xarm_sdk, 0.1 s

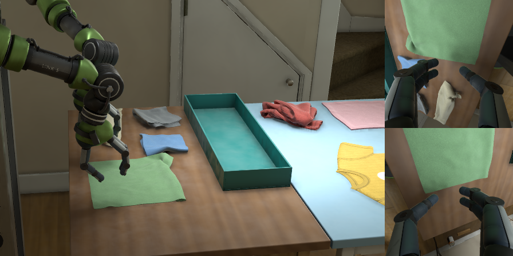R 195 -205 94, 33 0 -94, 94 0 33, 40, tips 0 -29 145, 12 28 146, -12 28 146. L 191 26 95, 32 -1 -95, -95 -1 -32, 40, tips 0 29 146, 12 -28 147, -12 -28 146. Base. Camera 127 -1543 788, 18 90 -39, 98 -18 4
right.set_servo_cartesian([195.4, -205.0, 93.5, 160.6, 0.1, 90.3])
right.set_gripper_position(270)
right.move_thumb(0.0, -29.3, 145.4)
right.move_index(11.5, 27.8, 146.4)
right.move_middle(-11.5, 28.0, 146.2)
left.set_servo_cartesian([191.0, 25.6, 94.6, -161.2, -0.5, -89.7])
left.set_gripper_position(269)
left.move_thumb(0.0, 29.1, 145.7)
left.move_index(11.5, -27.8, 146.8)
left.move_middle(-11.5, -27.9, 146.5)
base.move(0.0, 0.0, 0.0)

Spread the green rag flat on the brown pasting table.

right.set_servo_cartesian([224.0, -204.7, 98.4, 165.6, -0.3, 90.3])
right.set_gripper_position(269)
right.move_index(11.5, 27.9, 146.4)
right.move_middle(-11.5, 28.1, 146.2)
left.set_servo_cartesian([219.8, 24.9, 99.5, -165.7, -0.3, -89.7])
left.set_gripper_position(270)
left.move_thumb(0.0, 29.2, 145.7)
left.move_index(11.5, -27.6, 146.7)
left.move_middle(-11.5, -27.7, 146.4)
base.move(-0.1, 0.0, 0.0)
